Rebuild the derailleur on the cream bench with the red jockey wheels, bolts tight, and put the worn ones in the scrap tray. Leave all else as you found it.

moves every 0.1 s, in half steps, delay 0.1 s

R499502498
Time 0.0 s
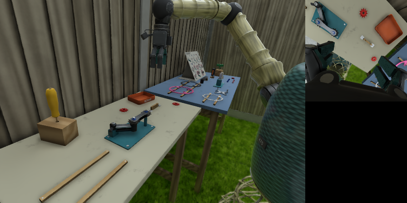C521 R510527431500600500521500598112e609459497

R501498497
R500490500e508494510
R500478500e508480510
R501466497e507468508
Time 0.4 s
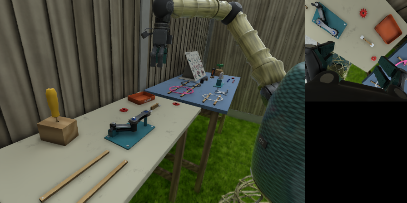C521 R510524432500600500521500598112e609459497

R500458496e508464507
R498450496e510460506
R499452498e510462506
R501462497e509466509
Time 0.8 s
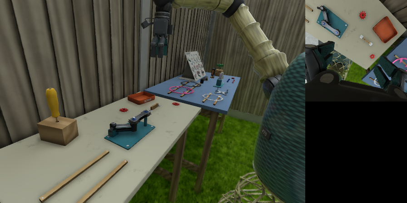C521 R510514432500600500521500598112e609449496

R501464497e508468510
R499462498e508466510
R499464498e508466510
R500464496e508466510
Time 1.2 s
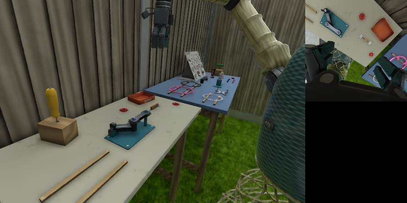C521 R510505432500600500521500598112e609441496

R500462496e508466510
R499460498e508466511
R499460498e508466511
R499464498e508466511
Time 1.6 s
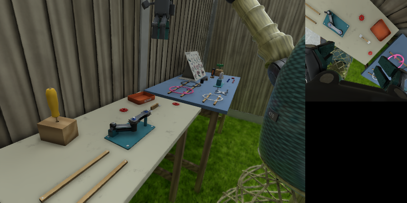C521 R510496431500600500521500598112e609432496

R499460498e509464509
R501460497e510464510
R501462497e508466511
R499464498e508466511
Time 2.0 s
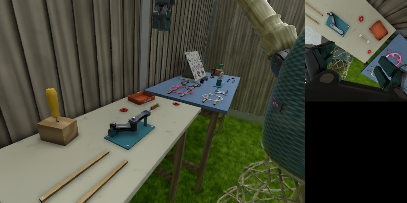C521 R510487431500600500521500598112e609422496

R499470498e507468512
R501480497e507478512
hold
R499500498
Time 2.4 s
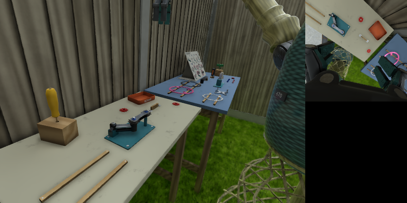C521 R510482431500600500521500598112e609414497

hold
hold
hold
B500500504
B500500517
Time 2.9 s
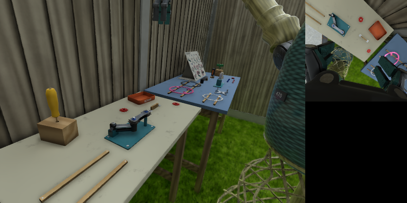C521 R510482432500600500521500598112e609414497

B500500535
R495502491 B500500549
B500500553
R497500482 B500500550
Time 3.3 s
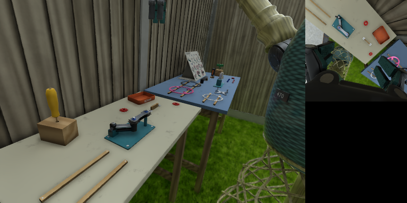C521 R503482419500600499512501599112e595414491

B500500538
R504500511 B499500519
hold
R504504528
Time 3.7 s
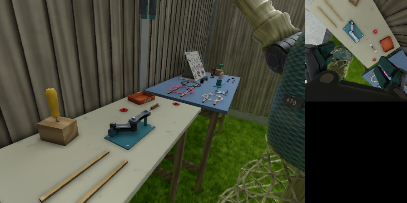C521 R496481396500600501500499600112e580414484

hold
hold
hold
hold
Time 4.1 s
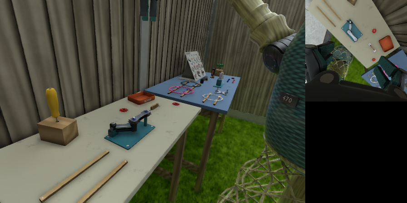C521 R497482401500600499501501600112e581415485

hold
hold
hold
R476516482502498499460
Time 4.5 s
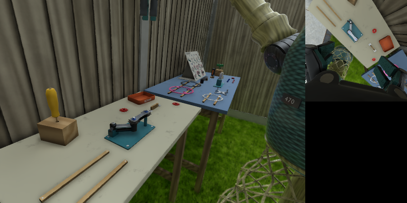C521 R497482401500600499501501600112e581415486

R448532472502494499460
R425548473502492499460e435512463
R413554476500490500460e427520459
R412556470499490502483e425522454
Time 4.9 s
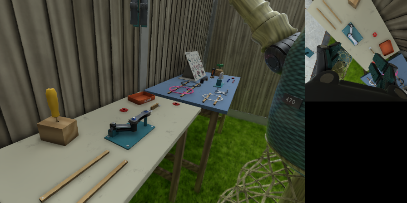C521 R487488396501600501497499600076e572416480

R412554464501490502500e427524451
R412554464501490502500e426528449
R411556468501490502500e429532451
R412556470499490502500e431536450
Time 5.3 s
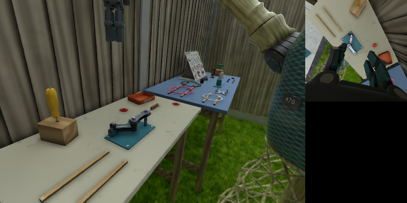C521 R468499389501600501489499599060e555422469

R411554468499490502500e432540447
R412554466501490502500e433544443
R412554466501490502500e435546443
R414554470499490502500e438548441
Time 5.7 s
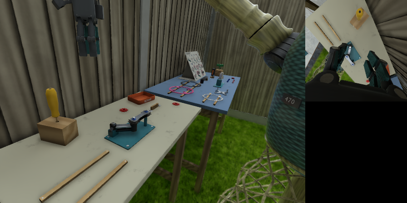C521 R448511383501600501481500598060e539432457

R416552471499490502500e443550442
R425546473501492502500e450550446
R434540476501492502500
R449534482
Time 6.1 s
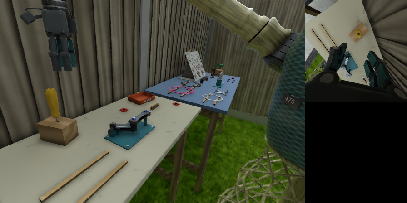C521 R430522376501600500474500597060e526443444

R461526487499496504500
R472516490501496504500
R483510493501498502500
hold
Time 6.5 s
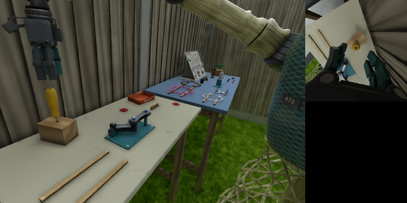C521 R421527373500600500471500596060e521450436

hold
hold
R499524496500502500500
R496548495500504500500
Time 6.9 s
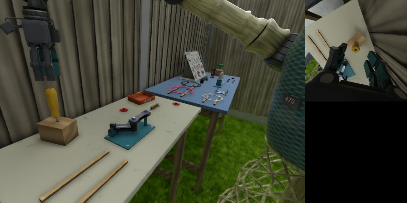C521 R420528372500600500470500596060e520450435

R497560497500506500500e488528502
R498560501
R501556502500502500500
R502550499
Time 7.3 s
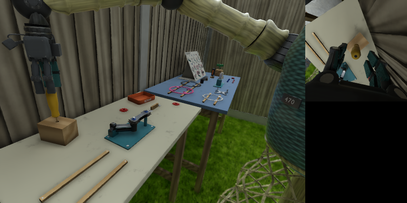C521 R419539372500600500474500596060e518456435

R501544498
R502538499
R500524500
hold
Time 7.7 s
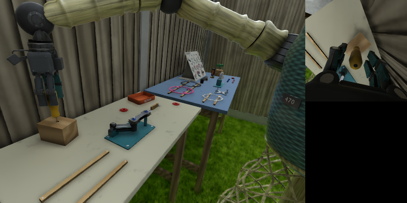C521 R419549372500600500474500597060e516459435

hold
R502500499500500500460
R502502499500500500460
R500502500500500500460
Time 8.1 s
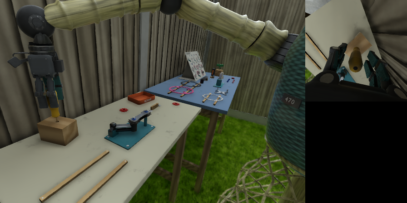C521 R419550372500600500474500597059e516460435

R500500500500500500460
R501502498500500500490
R499502498500500500490
R500500500500500500490
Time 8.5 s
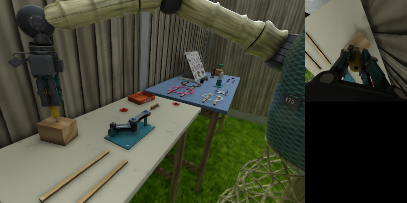C521 R419550372500600500474500597025e516460435

hold
hold
hold
hold
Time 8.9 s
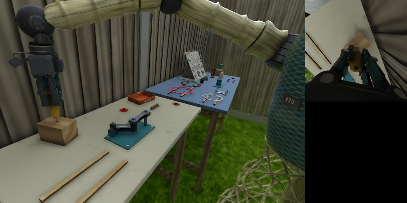C521 R419550372500600500474500597024e516460435

R500490500
R500476500e504492505
R501458498e507484504
R501444498e511476501
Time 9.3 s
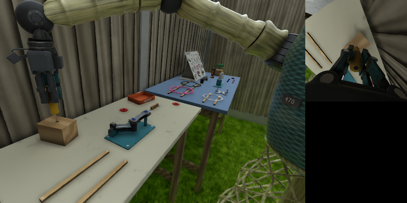C521 R419546372500600500474500597024e517459435

R500434500
R504434501500502500500
R525446507500508500500
R549458517500514500500
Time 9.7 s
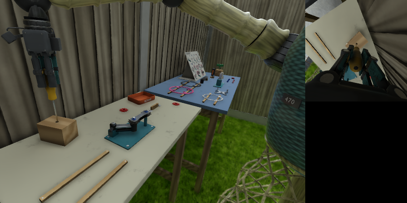C521 R420532372500600500475500597024e519453435

R568472523500522500500e542452554
R577484527499530498500
R586494530499532498500
R593494530499532498500e556448560
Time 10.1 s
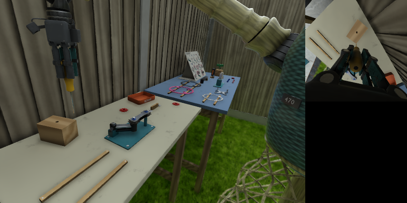C521 R435527378500600500494500600024e528442446

R597494531499532498500e558452560
R598496533499530498500e560454555
R598498533499530498500e563456550
R598496533501530498500e566456547
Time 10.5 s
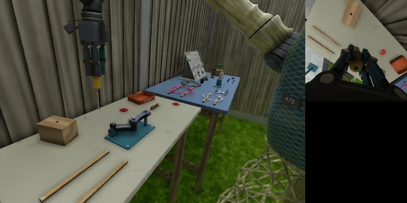C521 R457525385499600500518500598024e541430459

R598494533501530498500e566460545
R595496532499530498500e567464542
R591498531499530498500e566466539
R581498528501528498500e560470532
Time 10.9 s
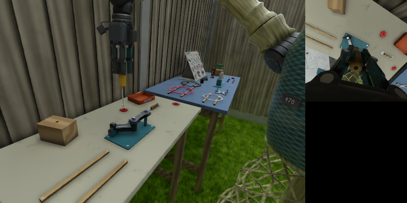C521 R478524393500600500540501592024e556421469

R567500521501528498500e549476523
R554506519499526498500e541480517
R546508515500518500500e534484515
R541510513502510499500e527490515
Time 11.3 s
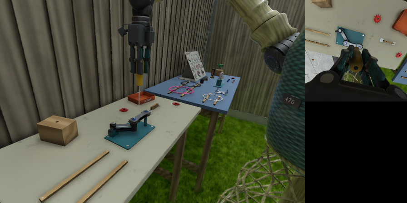C521 R492525398500600500557500582024e567416475

R528512508502506499500
R514514504499504498500
hold
R502504499
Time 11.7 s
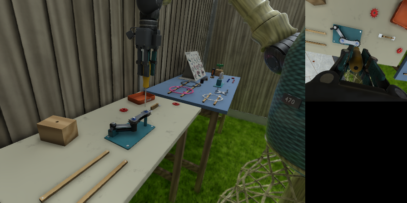C521 R497527400501600500561500579024e571415477

hold
hold
hold
hold
hold
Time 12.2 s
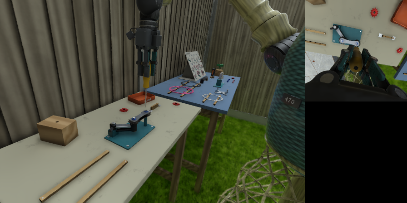C521 R497527400501600500561500580024e571415477

R499502498
hold
hold
hold
R502502499501516502500
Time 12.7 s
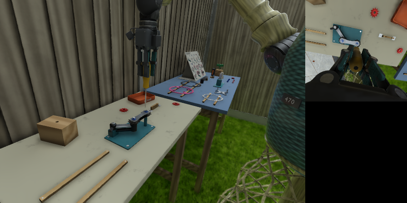C521 R497527400501600500561500580024e570415477

R502504499501534502500
R504502499500544500500e508478477
R504502499500550500500
R502504499500554500500e509472468
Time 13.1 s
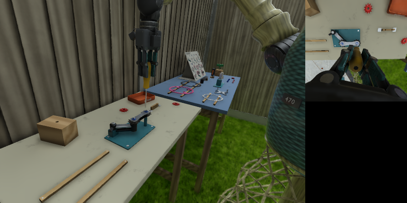C521 R498527400500600500579500561024e572412473

R502504499500556500500
R504502499500558500500e513470461
R504502499500562500500
R502500499500552500500e512474463
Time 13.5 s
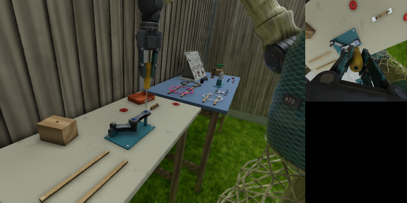C521 R498528400500600500598500520024e574405466

R502500499500536500500
R502502499502518499500
hold
R499502498500500500500
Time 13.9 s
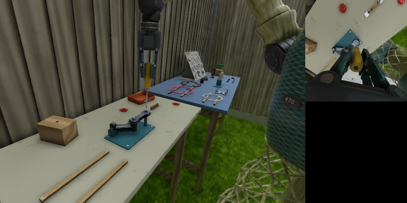C521 R499528400500600500600500497024e576401459

R500502500
hold
hold
hold
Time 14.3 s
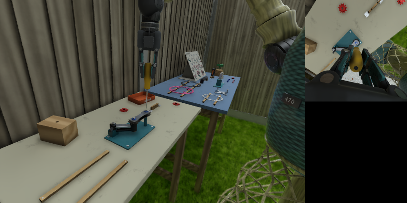C521 R499528400500600500600500497024e575401459

R501506502
R499508504
R499508502
R500508500
R501512498e497504503
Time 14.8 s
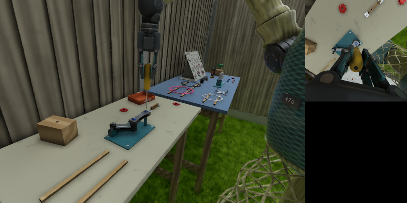C521 R498529400500600500600500497024e575401459

R501514498e495504504
R500510500
hold
hold
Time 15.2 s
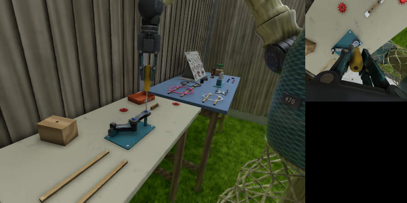C521 R498531400500600500600500497024e574402459

R500508500500488500500
R500508500500476500500
R500508500500470500500
R500508500500472500500e495516526
